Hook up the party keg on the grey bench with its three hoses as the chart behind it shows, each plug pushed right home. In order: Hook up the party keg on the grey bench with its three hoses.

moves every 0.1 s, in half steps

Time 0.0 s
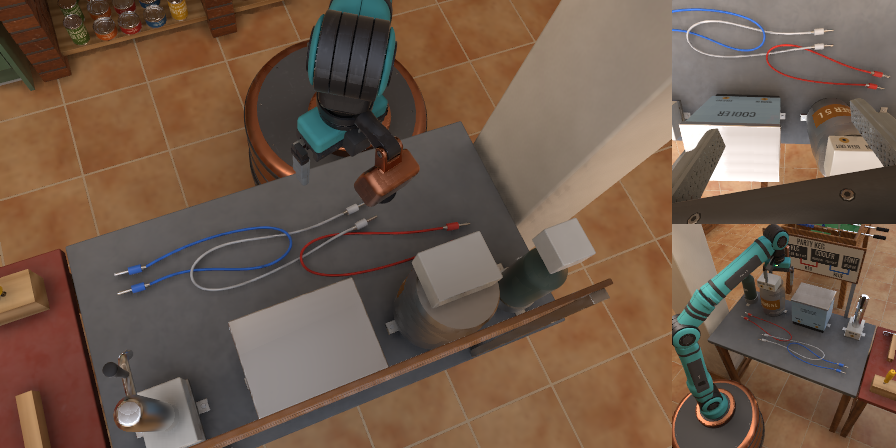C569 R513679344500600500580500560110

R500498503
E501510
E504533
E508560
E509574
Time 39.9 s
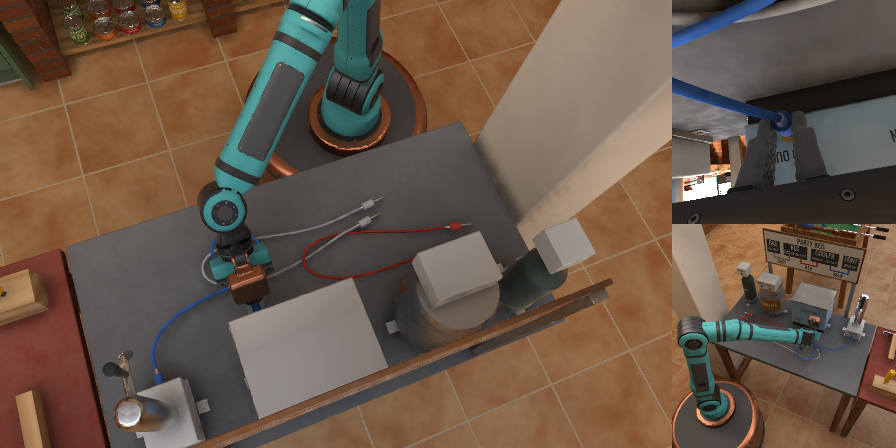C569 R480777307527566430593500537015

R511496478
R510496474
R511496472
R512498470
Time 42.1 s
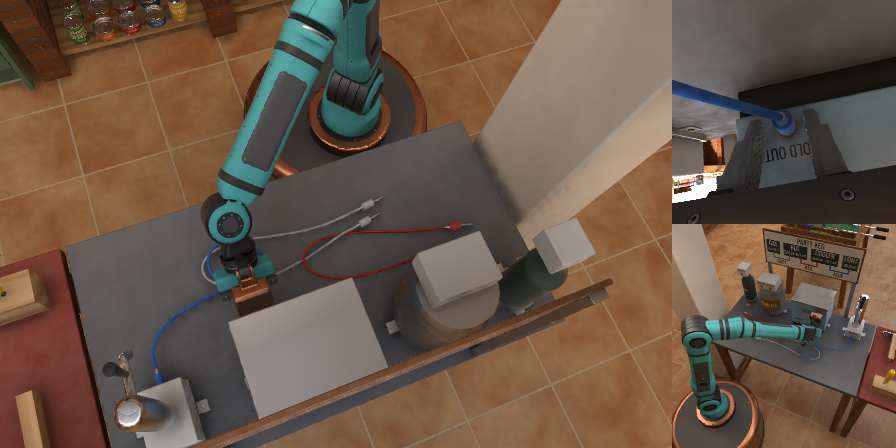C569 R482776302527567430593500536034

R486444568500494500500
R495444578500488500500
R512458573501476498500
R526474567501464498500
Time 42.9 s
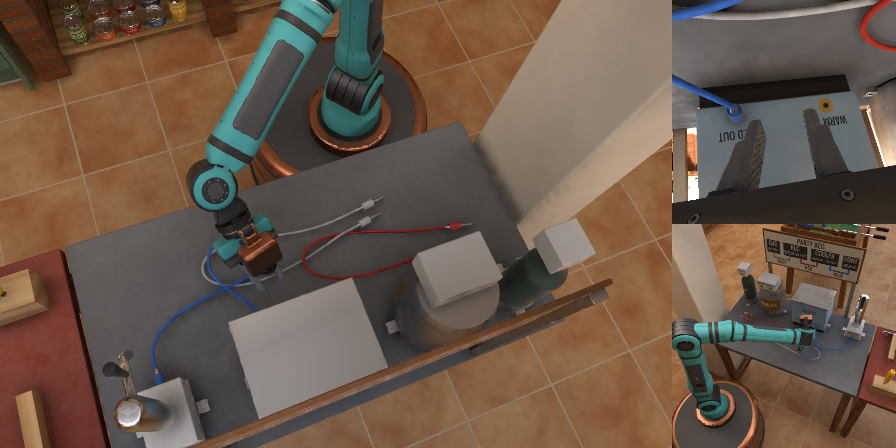C569 R488768321548566442577500564034

R556504561501446498500
R555506562500444500500
R553506562500444500500
R554506562500444497500
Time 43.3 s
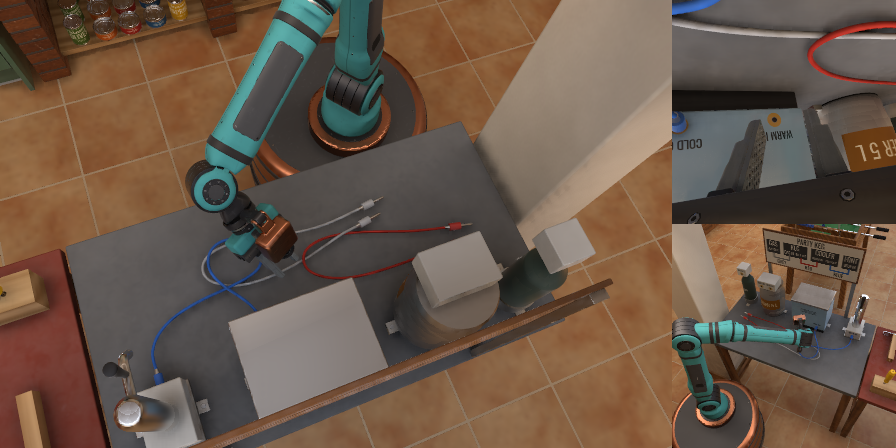C569 R496769330562566457557500582034

R554506562500444497500
R553504561501444497500
R552504562501444497500
R551504562499444498500
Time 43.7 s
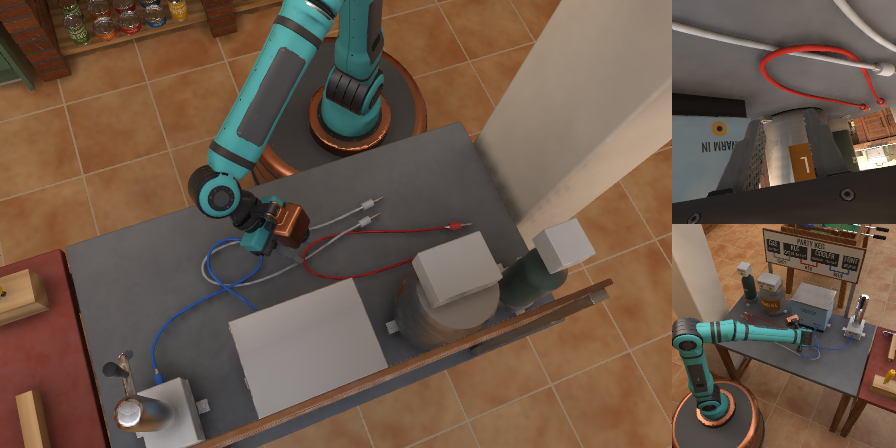C569 R504770338572565476532500595034

R552504564499446498500
R550504562499446498500
R549504563502446498500
R549504563502444500500
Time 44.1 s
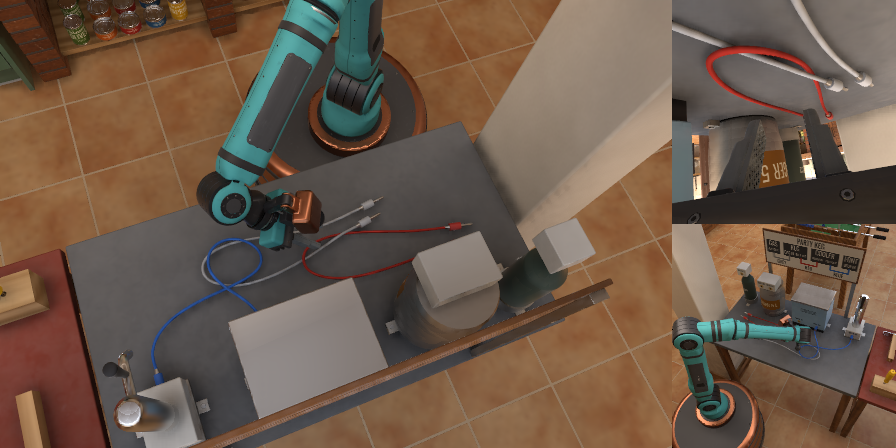C569 R511771347576565496505500600034

R548506564502444500500
R547506563500444500500
R547506562500444498500
R545504562500444498500
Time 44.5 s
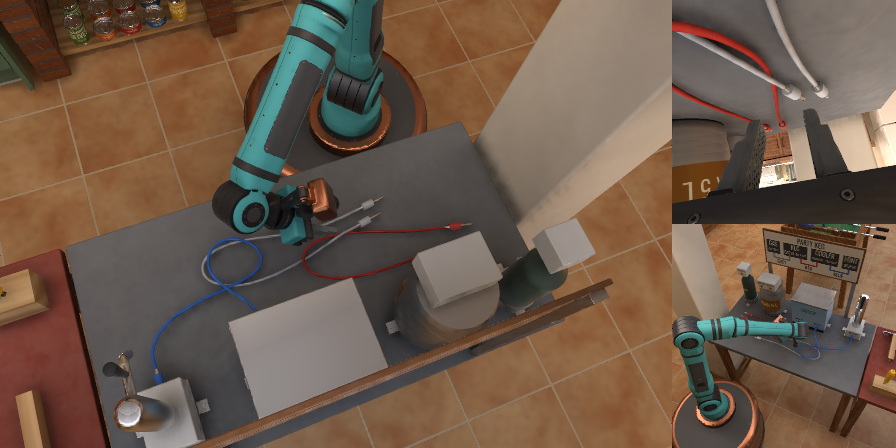C569 R518772356574565517477500597034

R545504564500446498500
R542504561501448498500
R532502547501460498500
hold
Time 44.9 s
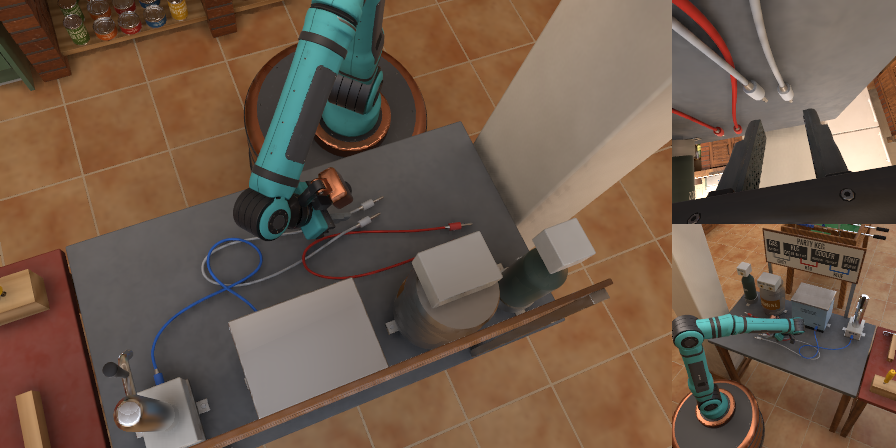C569 R524773364568564535454500589034

hold
hold
hold
hold
R528514516499500502491
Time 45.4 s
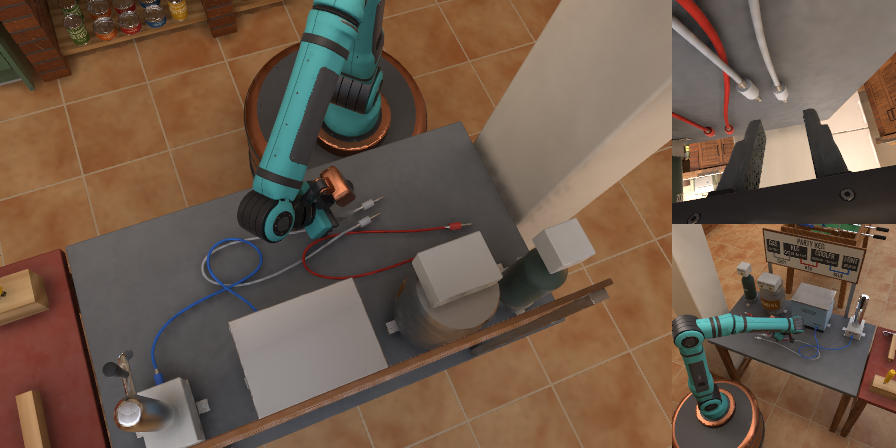C569 R524773365567564537451500587034

R555530528
R576544540
R580550542498498503500
R559548533
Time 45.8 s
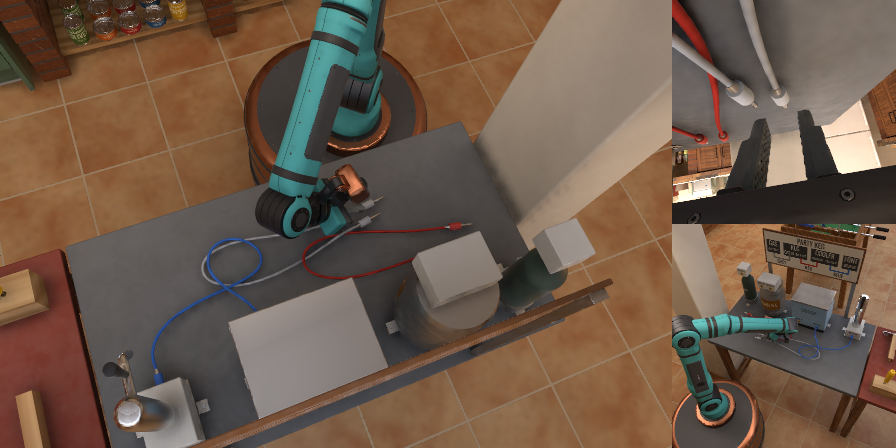C569 R532777369567564537451500587025

R540540522
R518536513
R508530507
R502522504
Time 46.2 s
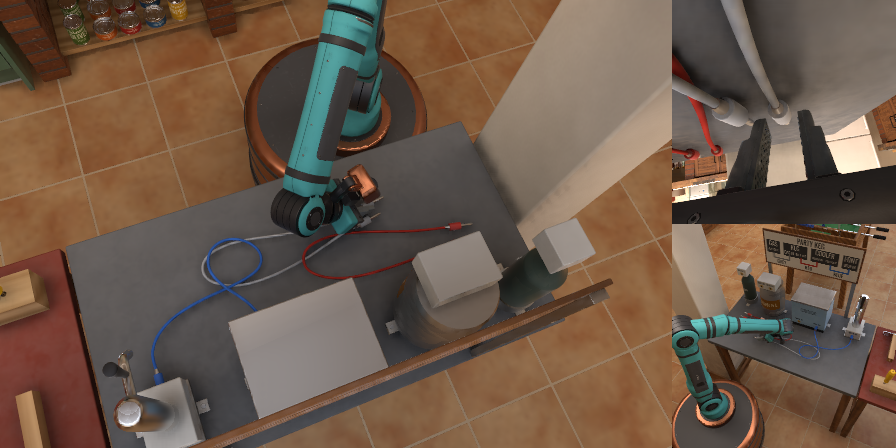C569 R538785372566565537451500587025

hold
hold
R501500503
R501498503500500500475
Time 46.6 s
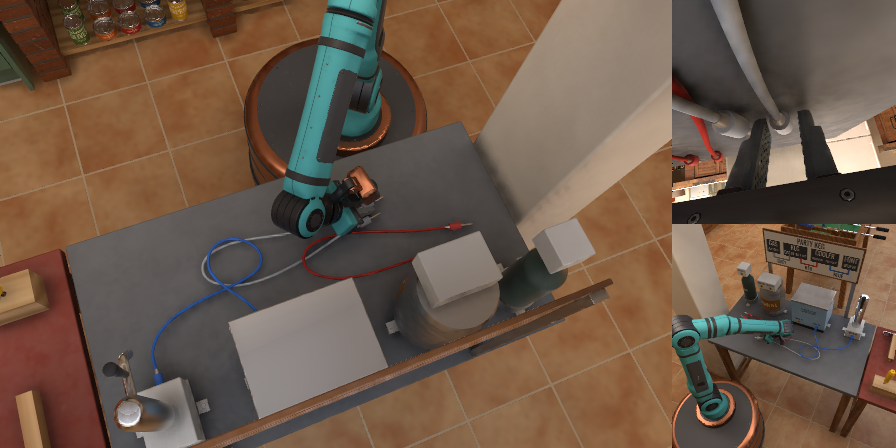C569 R538786372566565537451500587025

hold
hold
hold
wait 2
R514468499500510500500
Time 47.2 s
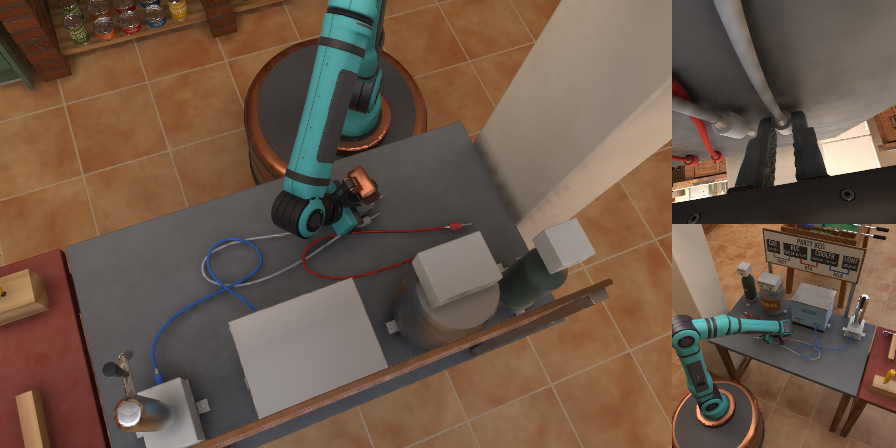C569 R538786372566565537451500587015

R530438496500520500500
R548414492500530500500
R557406491499536502500
R562412490499544502500
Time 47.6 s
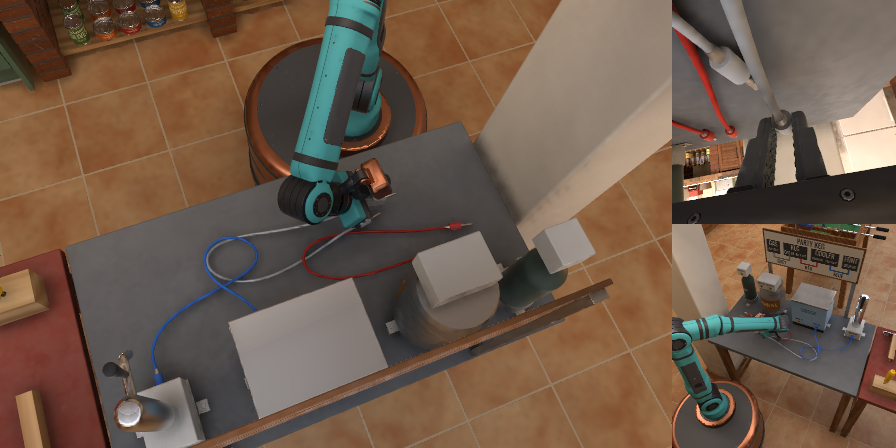C569 R545775371570566528463499593015

R566418487500550504500
R572422488500554506500
R575424486500556508500
R577424486498556508500
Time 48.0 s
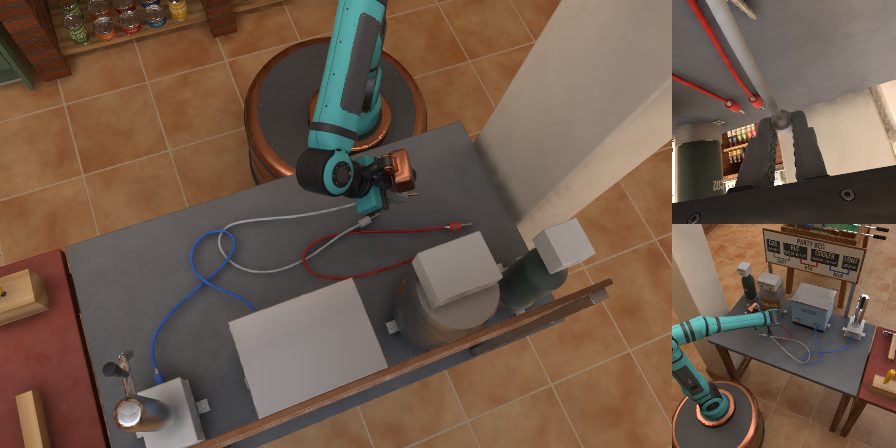C569 R553765369572568512486498599015

R577424485499556508500
R575424485500558506500
R574424486498558506500
R573426487498558506500
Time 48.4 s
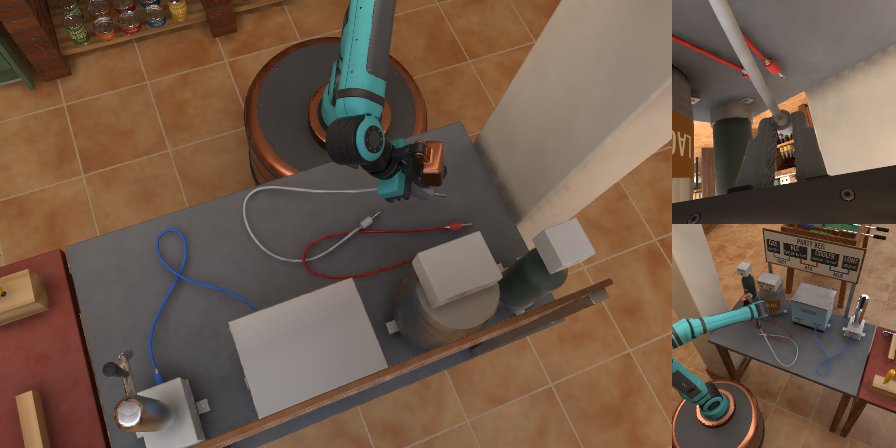C569 R566753366569572489518498598015

R573428487499558508500
R571430486500558508500
R569432486498556507500
R570430486495556504500
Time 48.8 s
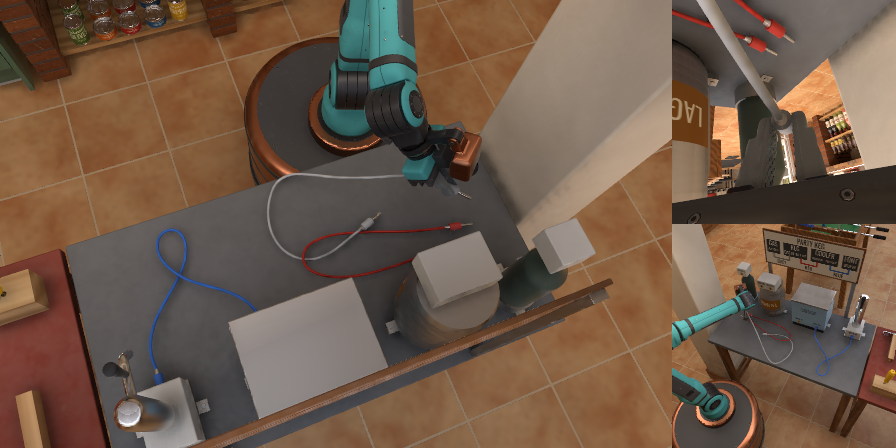C569 R577743364560575471545499589015

R570432485493556499500
R574432484491556496500
R574434485491556494500
R572436486490556493500
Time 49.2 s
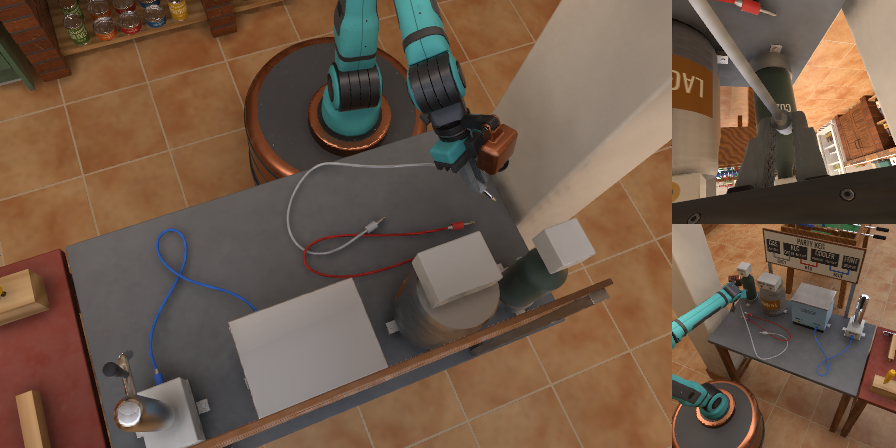C569 R587734361549573453569501573015

R572438488488556492500
R569442487487556490500
R567444483487554491500
R563446479489548492500
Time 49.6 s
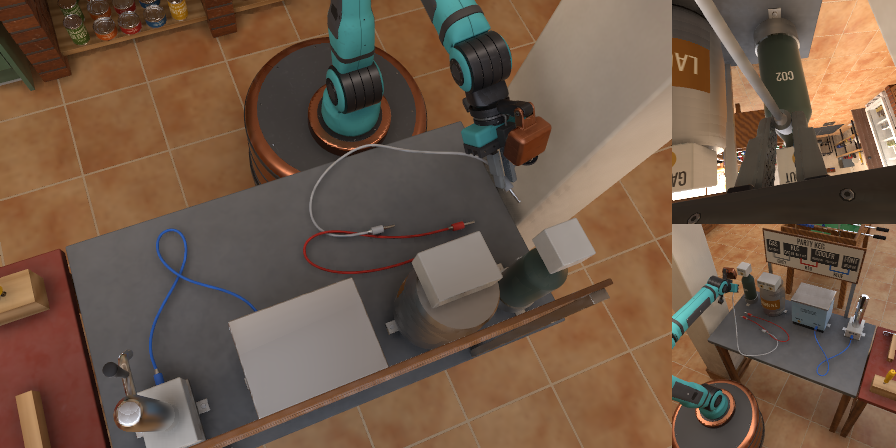C569 R597726359536569437586501550015

R560454469491542492500
R555466453494528494500
R547476438495516496500
R533488447
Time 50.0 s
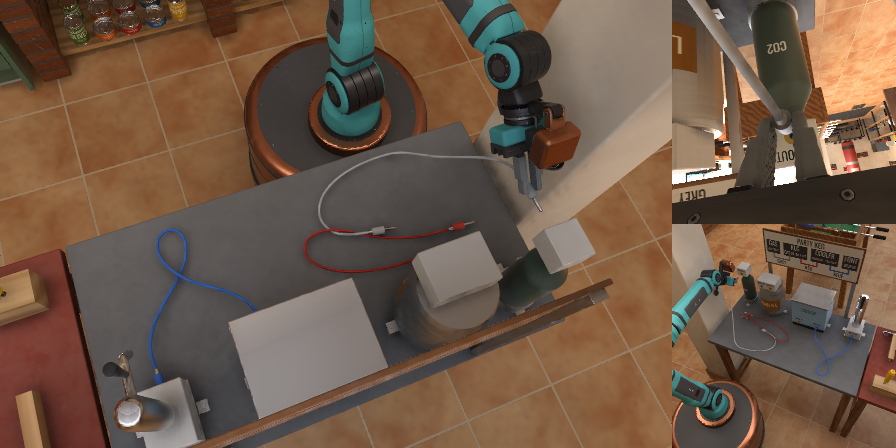C569 R605721352528566430593500537015

hold
hold
hold
hold
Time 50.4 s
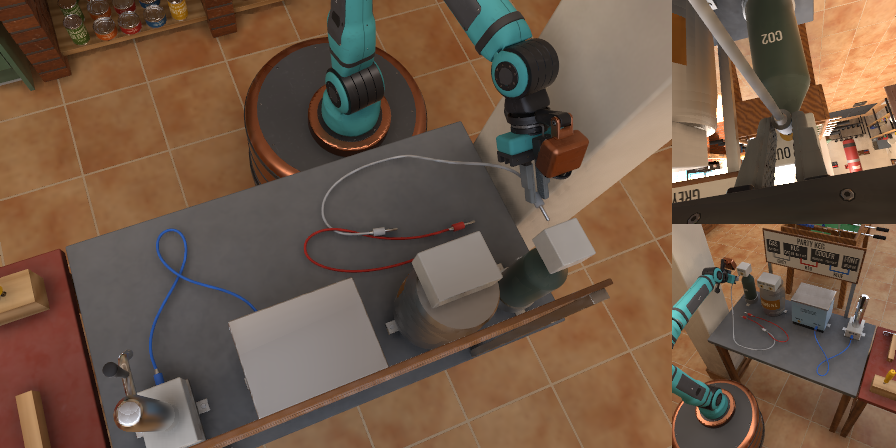C569 R607721349528565429593500536015

hold
hold
hold
R497498501
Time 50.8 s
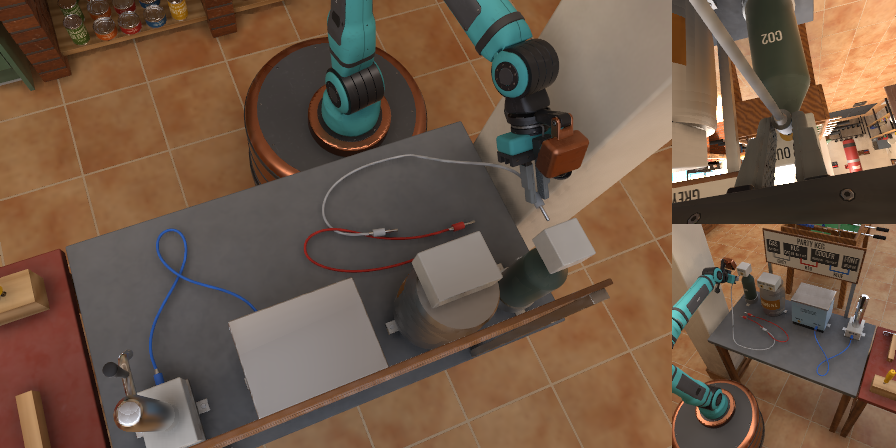C569 R607721349528565429593500536015

hold
hold
hold
hold
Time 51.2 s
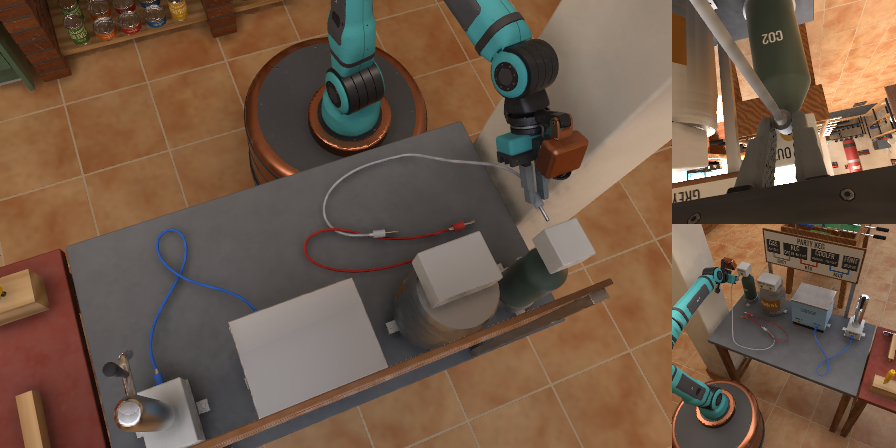C569 R607721349528565429593500536015

hold
hold
hold
hold
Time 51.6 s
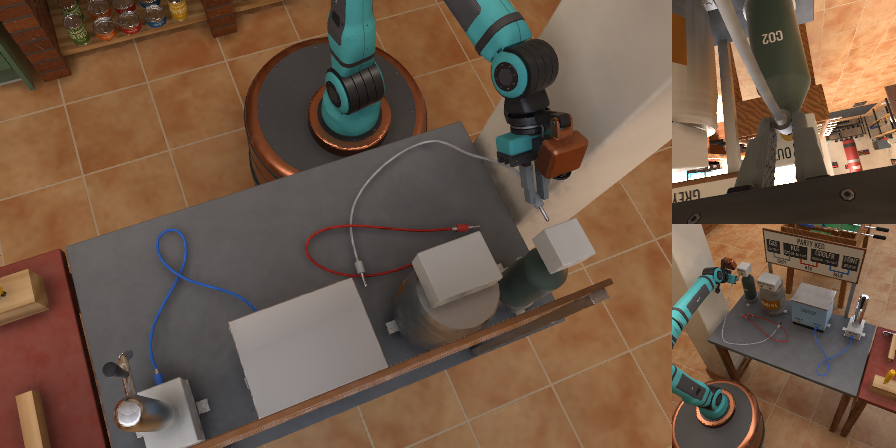C569 R607721349528565429593500536015

hold
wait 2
R500498496500502500500
R500500489
R501500486
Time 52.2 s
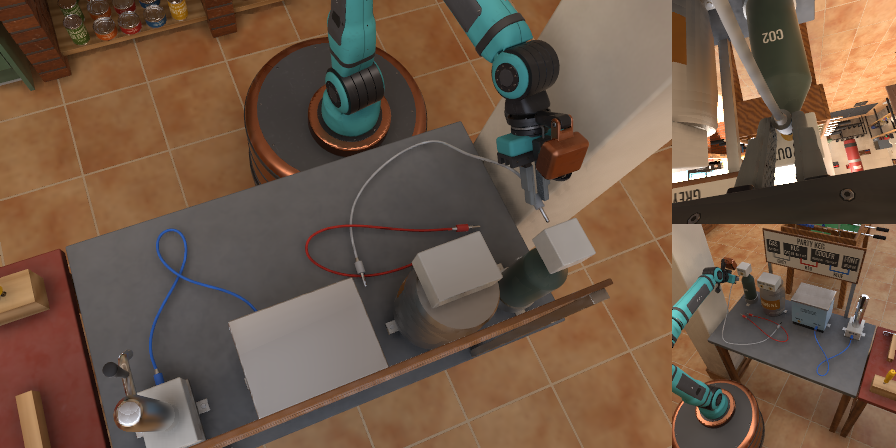C569 R607721348527565429593500536015

R502500484500502500500
R504500484
R504500484
R504500482
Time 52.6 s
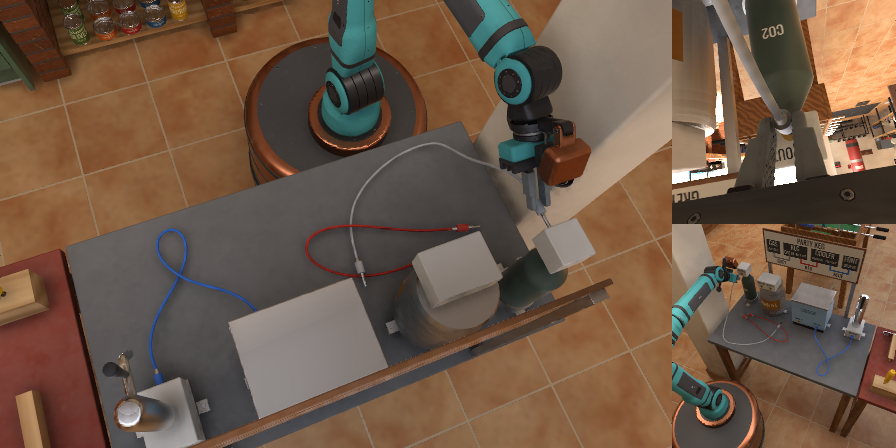C569 R608721346527565429594500535015

R504498482
R507498481
R508496478
R510498474
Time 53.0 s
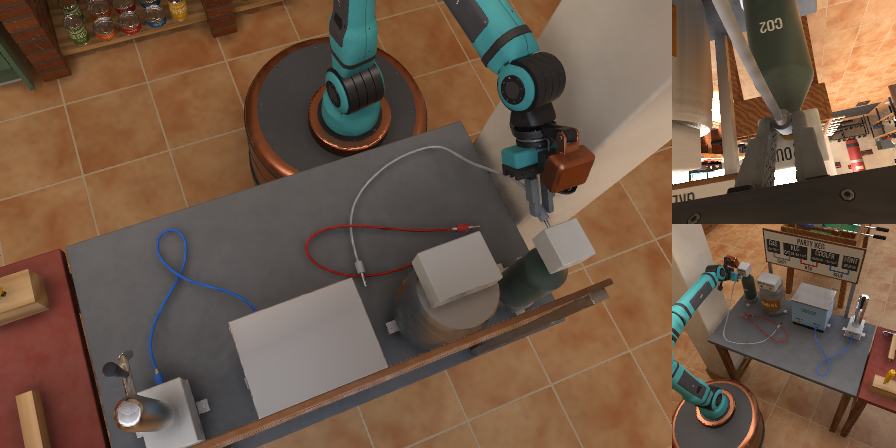C569 R609722342526565429594500535015

R511498472
R511498470
R511498472
R510498474496500499500
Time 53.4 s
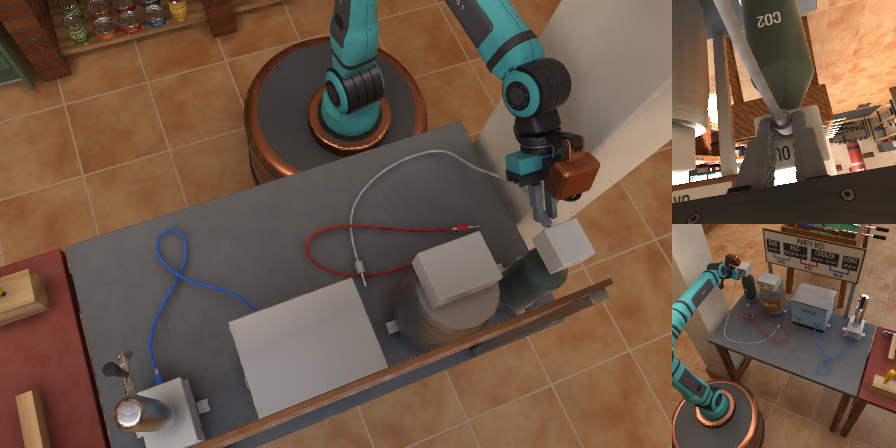C569 R610722339526566430594500535015

R510498474
hold
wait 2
R501498498
R499498504
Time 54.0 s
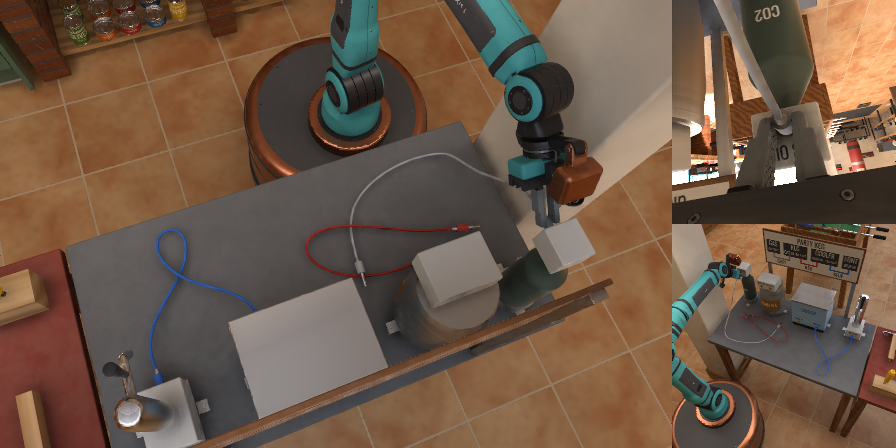C569 R611722338526566430594500535015

R498498506
hold
hold
hold
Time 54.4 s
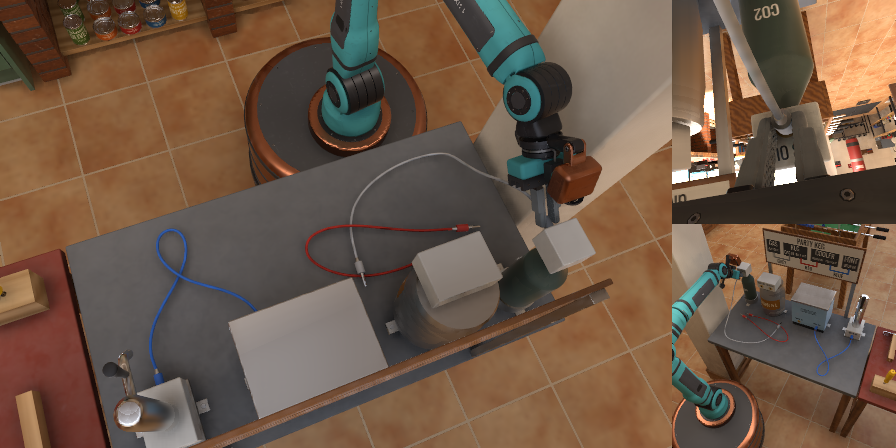C569 R611722338527565429594500535015

R499498504500500500519
hold
hold
hold
R493486514
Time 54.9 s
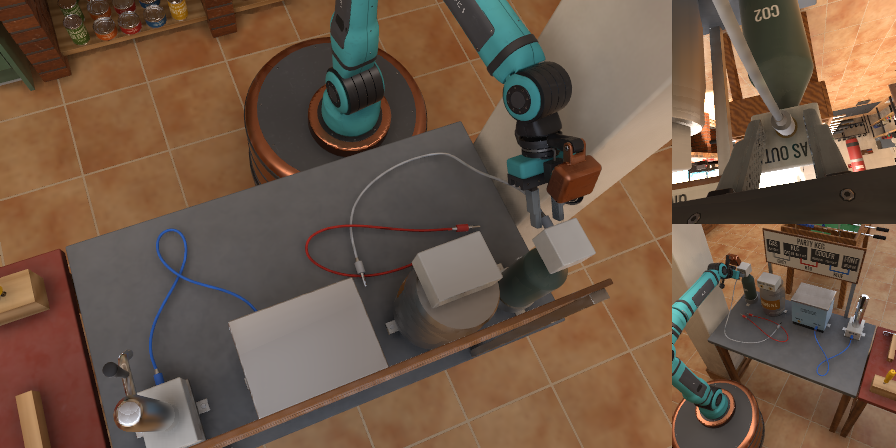C569 R611722338526565429594500535034

R485466535
R475452557500498500500
R467450571498492499500
R464468572500482500500
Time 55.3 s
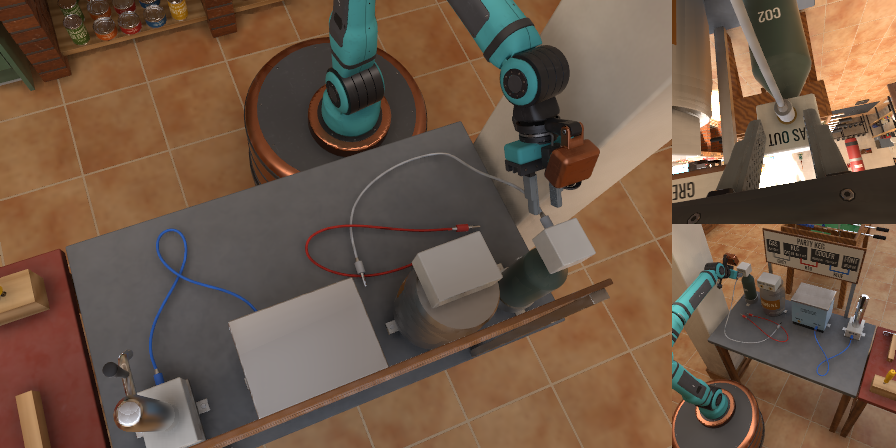C569 R608717344527565429593500536034

R464492565500468500500
R464516557500458500500
R463532551500450500500
R463542549501448498500
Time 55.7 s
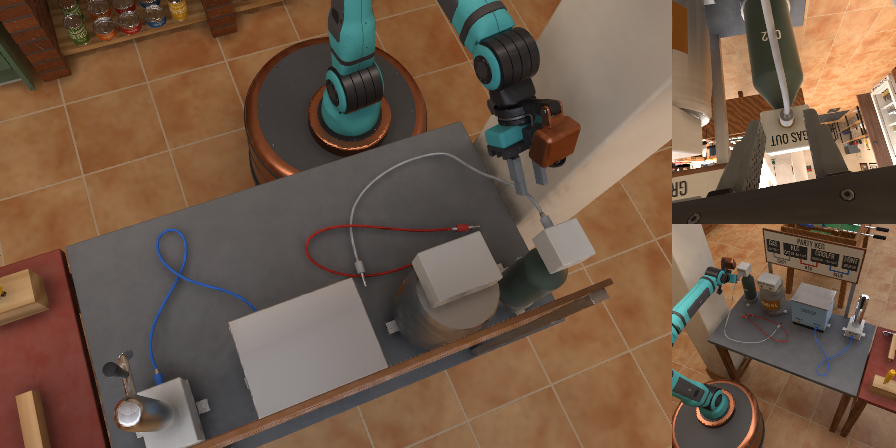C569 R603717353539565435585500552034

R463546550499446497500
R464548548498446499500
R465548546498446499500
R465550541499446499500
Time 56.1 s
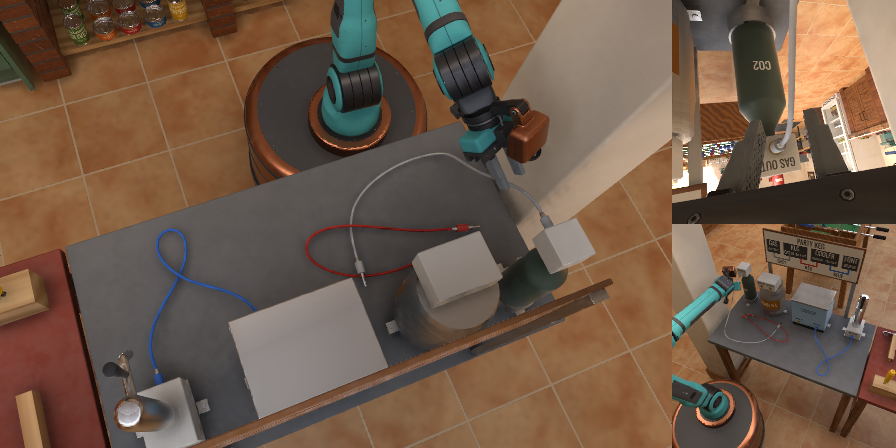C569 R597725360556565448568500573034

R468554536500446500500
R467556529500446500500
R470560524500446500500
R471562518500446500500
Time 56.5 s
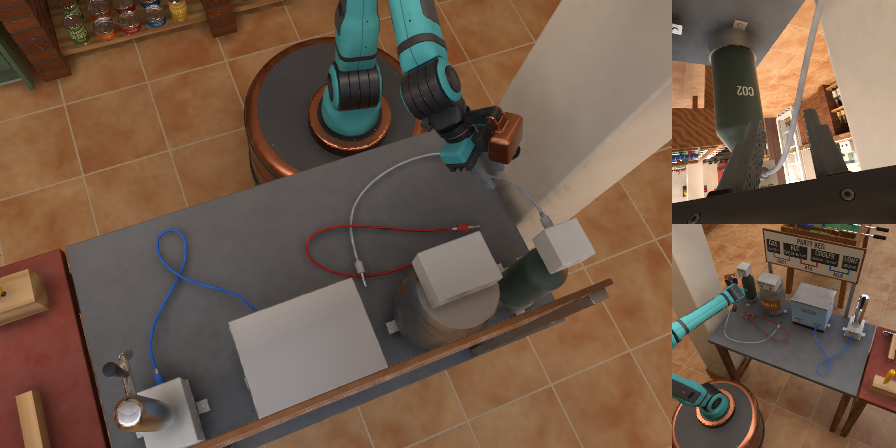C569 R593733365568565465546500589034

R473564514500444500500
R475568507502444499500
R477572502502444499500
R478576494502446499500
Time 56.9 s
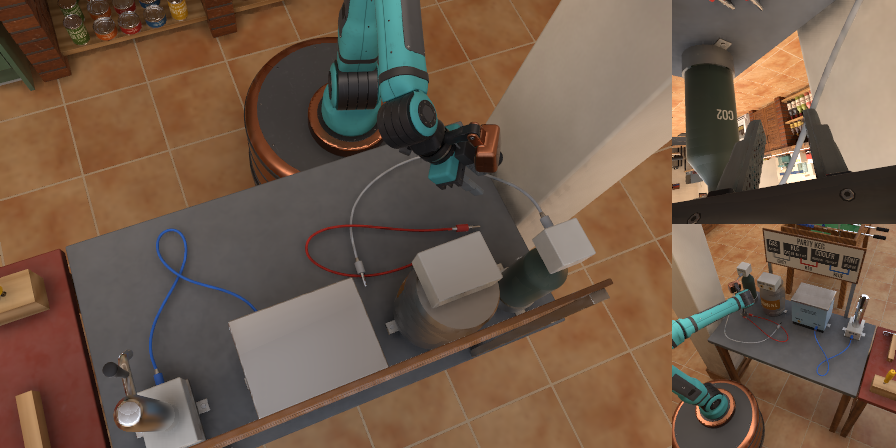C569 R589741366574564482523501597034

R479578488500446500500
R482580482500446500500
R483582479500444500500
R484582476502444500500
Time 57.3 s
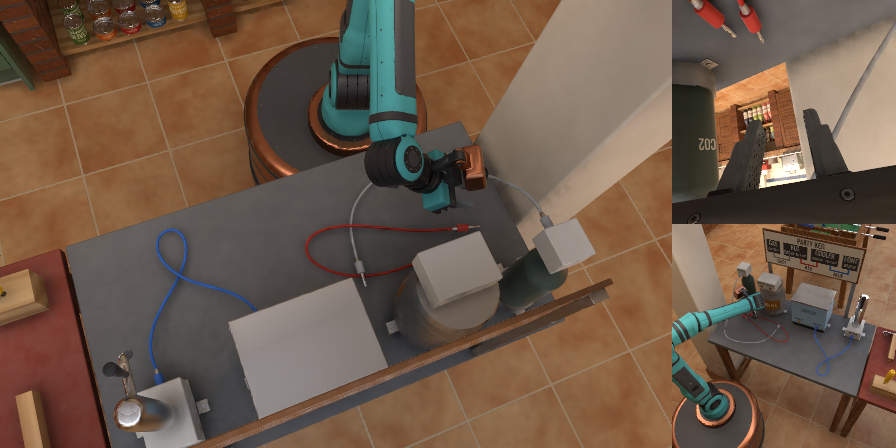C569 R586755364577564505492501600034

R484582475502446500500
R482582473502446500500
R481582475502446500500
R483570478500454500500
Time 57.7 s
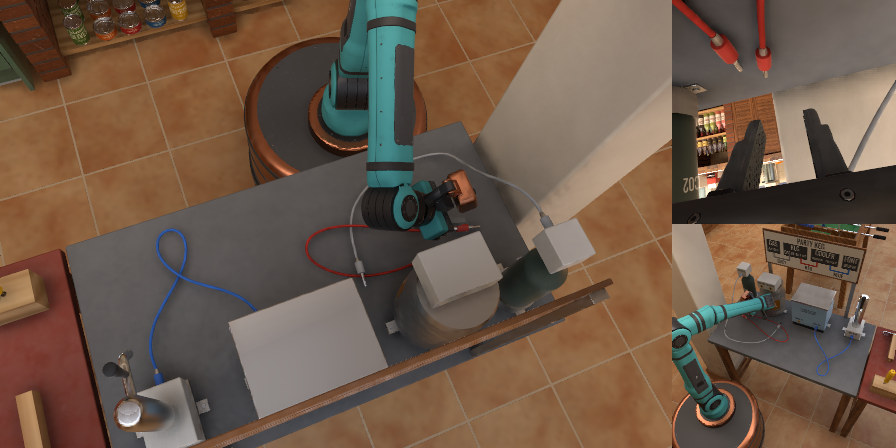C569 R583767359572564526465500594034

R490546486500468500500
hold
hold
hold
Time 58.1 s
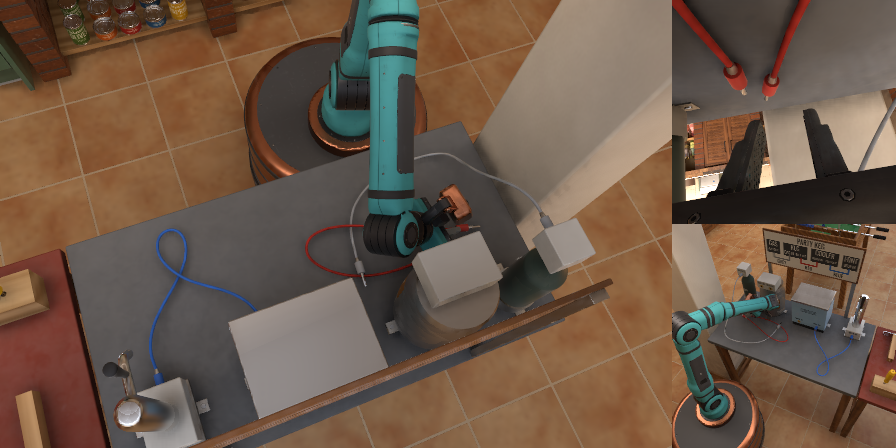C569 R582773357568564536453500588034

hold
hold
R515506506499516502490
R529514509499532502500
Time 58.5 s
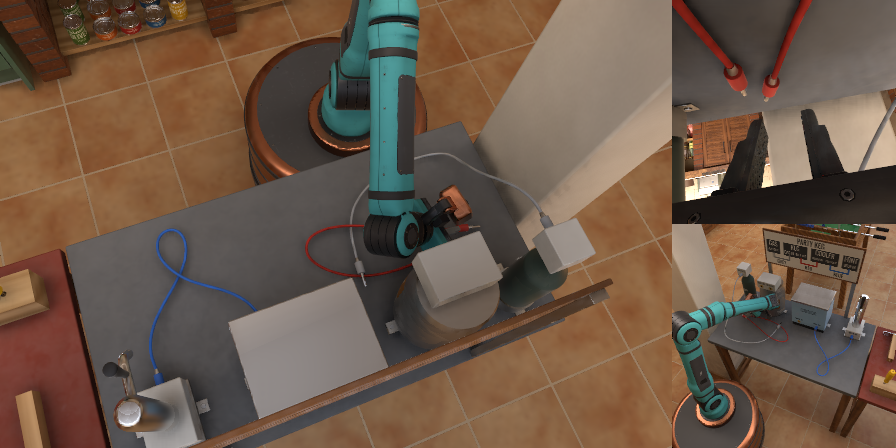C569 R582773357568564536453500588024

R543522513499546502500
R547526513499552502500
R541530510499548502500
R533532509499542502500
